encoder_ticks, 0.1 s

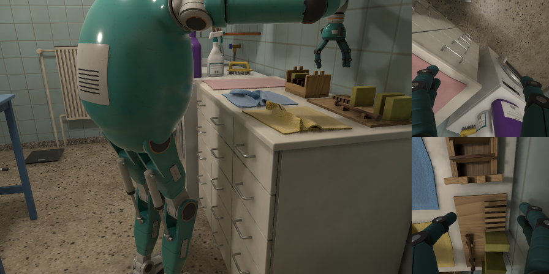R joints 66 76 -45 72 86 -99 47, 498 -489 1003, 1 -1 -100, 79 -61 1, 99, tips 0 -47 145, 12 69 147, -12 69 147. L joints 72 80 -50 122 92 -93 -31, 400 272 1029, 14 0 -99, 0 100 0, 126, tips 0 75 145, 12 -74 147, -12 -74 147. Torso joints 487. Base. Camera -716 -889 1133, 72 61 -34, 64 -77 -1
2794,2910,1540,2863,3024,924,2585,99,0,-47,145,12,69,147,-12,69,147,2869,2955,1485,3437,3098,992,1700,126,0,75,145,12,-74,147,-12,-74,147,487,0,0,2048

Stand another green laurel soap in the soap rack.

2749,2964,1559,2871,3047,939,2529,99,0,-48,145,12,69,147,-12,68,147,2869,2956,1485,3437,3098,992,1701,126,0,75,145,12,-74,147,-12,-74,147,487,0,0,2048
